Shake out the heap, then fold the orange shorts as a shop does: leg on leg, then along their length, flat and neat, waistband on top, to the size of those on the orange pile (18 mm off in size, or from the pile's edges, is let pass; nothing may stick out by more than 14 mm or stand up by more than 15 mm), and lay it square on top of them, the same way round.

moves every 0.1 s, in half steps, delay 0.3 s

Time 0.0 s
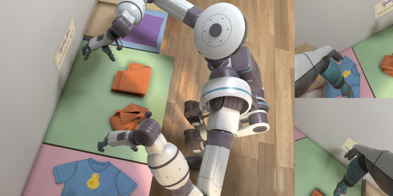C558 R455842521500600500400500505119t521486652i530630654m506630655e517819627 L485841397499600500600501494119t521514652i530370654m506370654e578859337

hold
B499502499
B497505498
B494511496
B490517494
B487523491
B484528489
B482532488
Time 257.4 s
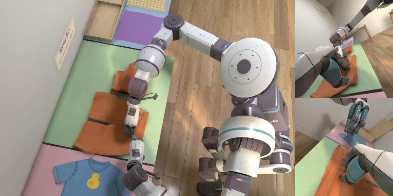C558 R501901449499600495470495405030t521532653i530583655m506583654e554843581 L506877410498593538506538408040t521472653i530412655m506411655e585860290

hold
hold
hold
R497484503i500501500m500501500
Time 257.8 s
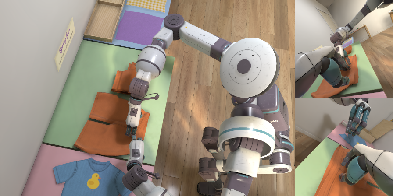C558 R503901449499600495470495405030t521532653i530583655m506583654e555843582 L506877410498593538506538408040t521472653i530412655m506411655e585860290

R493468510t501498500i500502500m500502500
R489452514e501470506
R487450515t500499500e502470508
R484454518t500499500i500501500m500501500e504474509
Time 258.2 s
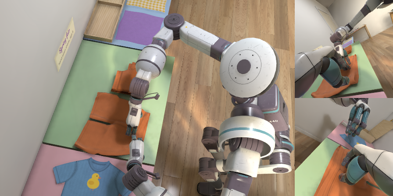C558 R502899449499600495470495405031t522532653i530584655m506584654e555843582 L506878410498593538506538408040t521472653i530412655m506411655e585860290

R481462522i500501500m500502500e507482510
R476468524498500501500t500499500i500502500e510490513
R473474528496502502500e514494516
R471478533496502500500t500498500m500501500e514494516
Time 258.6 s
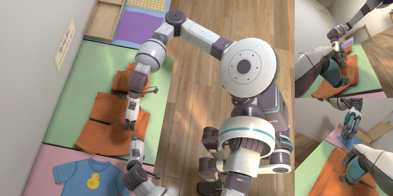C558 R500890453499600495470495405034t522530653i530585655m506585654e555838583 L506877410498593538506538408040t521472653i530412655m506411655e585860290

R468476537496502500500
R467478537496502502500t500498500i500502500m500502500
R463480539496504502500i500501500m500501500
R461482544496504502500t500498500i500502500m500502500
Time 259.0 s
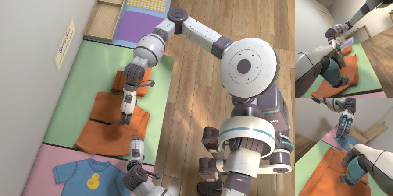C558 R494884459498600493469492405037t522529653i530587655m506587655e558836586 L506877410498593538506538408040t521472653i530412655m506411655e585860290

R459482545496502502500m500501500
R456486547496502502500t500498500i500502500m500502500e511498510
R454488548496502502500m500501500
R455488550496502502500t500498500i500502500m500502500
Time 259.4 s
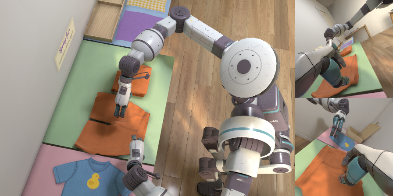C558 R487880467497599490467489406041t522527653i530589655m506589655e561836589 L506877410498593538506538408040t521472653i530412655m506411655e585860290

R455492550496502502500i500501500m500501500
R454494548496504502500t500498500i500501500m500502500
R456496547m500501500
R458498543498502501500t500498500i500502500m500502500e501500502
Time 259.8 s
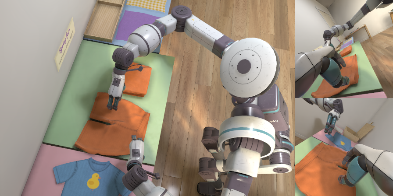C558 R479877475496599487467487407044t521526653i530591655m506590655e563836591 L506877410498593538506538408040t521472653i530412655m506411655e585860290

R459498541498502501500m500501500e500498500
R462498537498502501500m500501500
R469498532498502501500
R482500519
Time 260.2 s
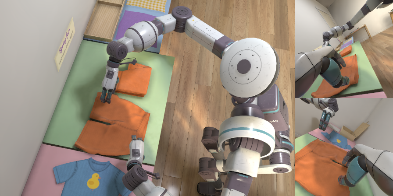C558 R469876486495599485465484408048t521524653i530592655m506593655e564838592 L506878410498593538506538408040t521472653i530412655m506411655e585860290

R493500508
hold
hold
R498500501 L484500503498502501500
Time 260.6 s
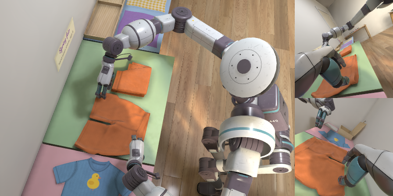C558 R463876491495598483464482408049t521523653i530593655m506593655e564839591 L506878410498593538506538408040t521472653i530412655m506411655e585860290

R495500503 L467500504496504500500t500501500
R492502502502500499500 L454500506496506500500
R492502502i500499499m500499499 L450502506496506500500
R492502502504498498500m500499499 L446502507495506503500
R493500503i500499500m501500500 L442500509495508503500i500499500
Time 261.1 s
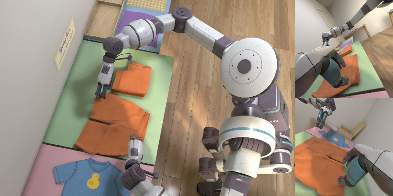C558 R463876491494598484464483408049t521523653i530593655m506593655e563839591 L503877410498593537505537407040t521472653i530412655m506411655e581863292

R490502502t500501500m500500501 L439500511494508501500
R490504502503500501500 L437502511492508502500t500501500i500499500m500499500
R490506502504500500500t500503500i500498500m500499500 L435502512492508502500
R492506502504498498500t500501500i500499500m500498500 L433502511492510502500
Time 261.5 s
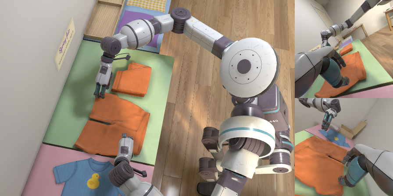C558 R461876492495599486465485408048t521523653i530592654m506592654e562838590 L492878411499594534500534406040t521472653i530412655m506411655e570870300

R492506502504498498500t500502500i500498500 L431502512492510502500e430502554
R490508502504500498500t500501500i500499500 L431504512490510502500t500501500i500499500m500499500e432496553
R491508504504500498500 L432504514490510502500e435494554
R492510502504500498500m500499500 L434506515492512502500
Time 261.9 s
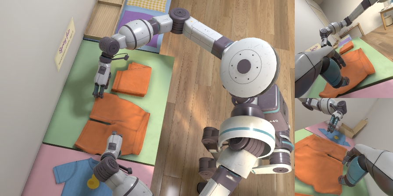C558 R459877492496599488465487407046t521525653i530591655m506592655e560838588 L479878413502596529494529405042t521473653i530411655m506411655e556874312

R492512502504498500500 L434506515492512502500
R492512502t500501500i500499500m500499500 L434508515490510502500i500499500
R492514502504498498500t500503500i500497500m500499500e492494493 L436508514491510504500
R492514502t500501500i500499500 L441508514491510504500t500501500m500499500
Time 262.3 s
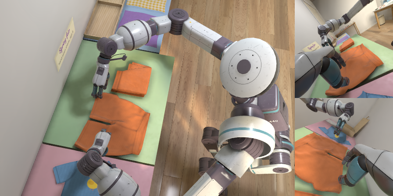C558 R458879493497599490465490407044t521526653i530590655m506590655e558838586 L465880416503597524486524404044t521474653i530410655m506410655e542873323

R494514501504500498500 L442510513490510502500
R494516501504500498500 L445512514490510502500
R494516501t500501500m500499500 L449512515492510502500
R496516500503498501500t500501500 L451514514495508503500
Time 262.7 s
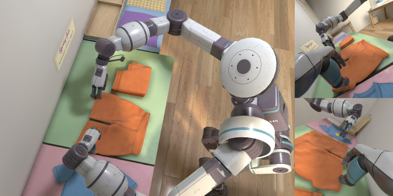C558 R456881493498600492466492406041t522527653i530588655m506589655e557837585 L454881418504598519479519404044t521474653i530409655m506410655e531871335

R496522500 L451524514496504502500
R497530499 L454534515
R498538501 L462542513
R498538501 L472544511e491500519
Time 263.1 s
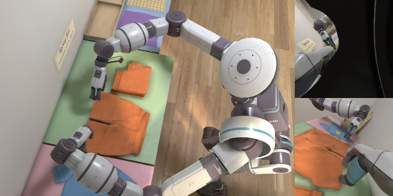C558 R455885494499600494467494406041t522527653i530589655m506589655e556838583 L443884420505599513472514405045t521475653i530409655m506409655e522867347

R498538501 L485542505
R500536500e502508499 L496538500
R501536502e502510499 L500536500
R501532502 L500534500
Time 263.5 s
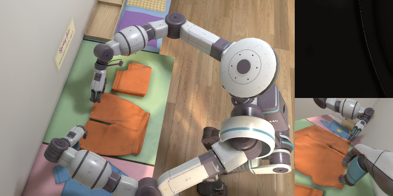C558 R454892494498600495467494406040t522528653i530589655m506588655e555842583 L434892423505599512471513405045t521475653i530409655m506409655e519866354

R502524499 L501522502
R500508500 L500508500
hold
hold
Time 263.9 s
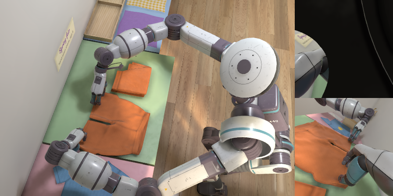C558 R454898494498600495467494406040t522528653i530589655m506588655e556845582 L433899423504599512471512405045t521475653i530409655m506409655e519869355

hold
R500504500 L501502502
R500506500 L501504502
R500506500 L500506500
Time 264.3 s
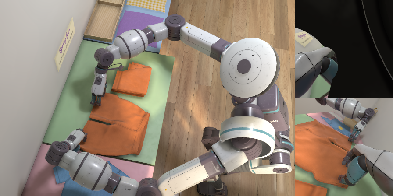C558 R454900494498600495467494406040t522528653i530589655m506588655e556845582 L433900423504599512471512405045t521475653i530409655m506409655e520869355

R500506500
L498504501t501498500i500502500m500501500
Lt501494499i500504499m500503499
Rt500499500 Lt500497500i500504500m500504500
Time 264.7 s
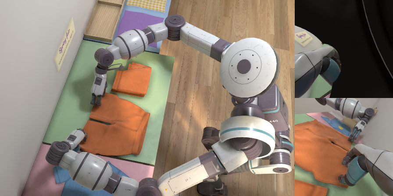C558 R454900494498600495467494406040t521528653i530589655m506588655e556846582 L433901424504599512471512405045t521475653i530409655m506409655e520869355

Lt500496499m500502499
Lt501489498i500508499m500504499
Lt500499500i500501500m500502500
R500506500t500499501 L501500502t500497500i500504499m500502500
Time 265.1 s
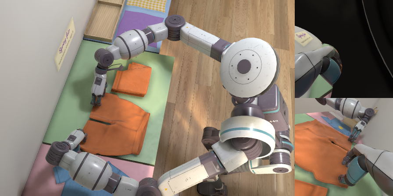C558 R454901494498600495467495406040t521528653i530589655m506588655e556845582 L433901424504599512471512405039t522471653i530413654m506411654e520869355

Lt499504502i500499501m500500501
Lt500502500
Lt500492498i500505499m500504499
Lt500499500i500502500m500502500
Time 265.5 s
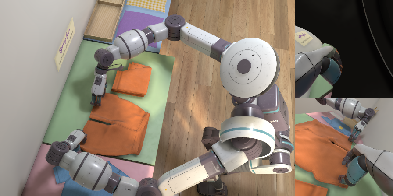C558 R454901494498600495467495406040t521528653i530589655m506588655e556845582 L433901424504599512471512405031t522466652i530416654m506414654e520869355

Rt500499500 L498502501t500499501i500501500m500504500
Lt500497500i500504500m500502500
Lt500501500i500500501m500501500
Lt500498500i500502500m500501500
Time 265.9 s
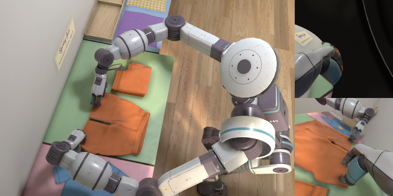C558 R454900494498600495467495406040t521528654i530589655m506588655e556845582 L433901424504599512471512405026t522464652i530419654m506417654e520870355

Lt501492498i500505498m500504499
L501502502t500499500i500501499m500503500
Lt500498500i500504500m500501500
Lt500495499i500506499m500501499
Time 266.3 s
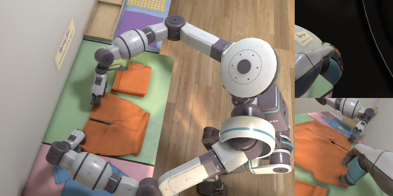C558 R454901494498600495467495406040t521528653i530589655m506588655e556845582 L433901424504599512471512405024t522464653i530421655m506418654e520870355

Lt501489497i500509498m500503499
Lt501488497i500508498m500504499
Lt501488497i500508498m500505499
Lt501487496i500509497m500505499
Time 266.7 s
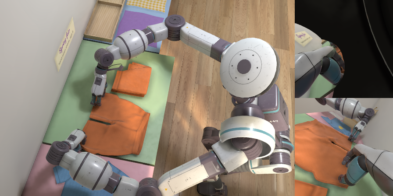C558 R454901494498600495467495406040t521528653i530589655m506588655e556845582 L433902424504599512471512405012t522457652i530428653m506422653e520870355

Lt501483493i499513495m500506498
Rt500498500 Lt502482493i499514495m500506499
Lt502481492i499516494m500506498
L499502503t503480492i500517494
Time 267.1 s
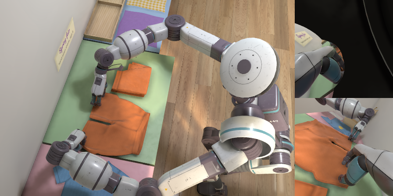C558 R454901494498600495467495406040t521528653i530589655m506588655e556845582 L433902424504599512471512405001t523450650i530431653m506427652e520870355

Lt503479491i499518493m501505498
Li499518493
Rt500499500 Lt503478491
Li500519492m500504499
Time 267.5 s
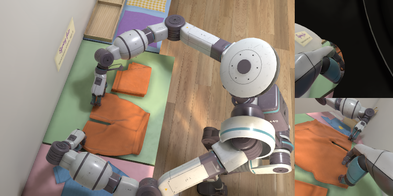C558 R454901494498600495467495406040t521528653i530589655m506588655e556845582 L433902424504599512471512405000t522450650i531431654m506431651e520870355

hold
Lt503478491m500505498
Lt503478491m500505498
hold
Lt504478491
hold
Li497519492
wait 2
Lt505477491m501506498
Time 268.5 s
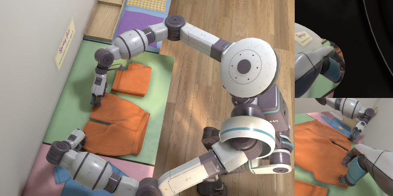C558 R454901494498600495467495406040t521528653i530589655m506588655e556846582 L433902424504599512471512405000t521448651i532432654m506432652e520870355

L498502501
hold
Rt500499501 Lt506477490i501521491
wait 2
Lm500507497
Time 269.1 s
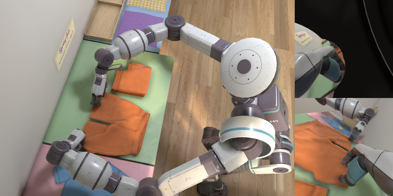C558 R454901494498600495467495406040t521528653i530589655m506588655e556846582 L433902424504599512471512405000t518448651i527431654m506432653e520870355

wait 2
R499508503 L499500498
R500506504t500498500 L497500495
R502506508 L496498491
R501506511 L493498490
R501506513 L492496488
R501506513t500497500 L494496487
